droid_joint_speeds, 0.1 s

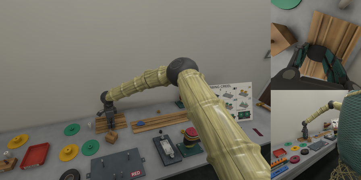R joints 106 -1 49 80 -62 -55 -39, 772 166 40, 0 0 -100, 97 26 0, 54. Torso joints 688. Base. Camera 140 -2 737, 84 -1 -54, -2 -100 0

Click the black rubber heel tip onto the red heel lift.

[0.08, 0.02, 0.03, 0.03, 0.05, -0.05, -0.02, 0.61, 0.000, 0.000, 0.000, 0.00]
